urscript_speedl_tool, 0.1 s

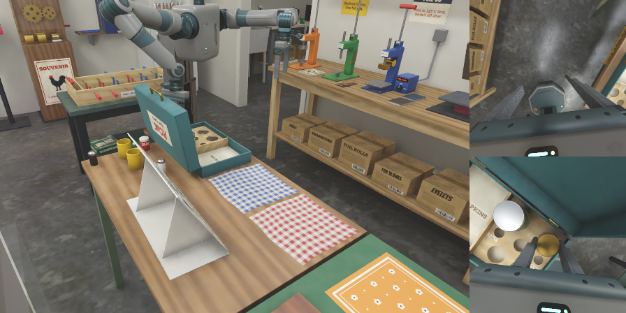R -281 624 1440, -7 98 -16, -91 0 42, 53. L 251 434 1700, 0 100 0, -43 0 -90, 128. Base. Camera 1526, 1 48 88, 100 -2 0

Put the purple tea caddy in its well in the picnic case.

speedl(in_tool([-0.005, -0.004, 0.026, 0.00, 0.00, 0.00]), a=5) # right
rq_move(169) # right
speedl(in_tool([0.000, 0.000, 0.000, 0.00, 0.00, 0.00]), a=5) # left
rq_move(0) # left
set_base([0.000, 0.000, 0.00])
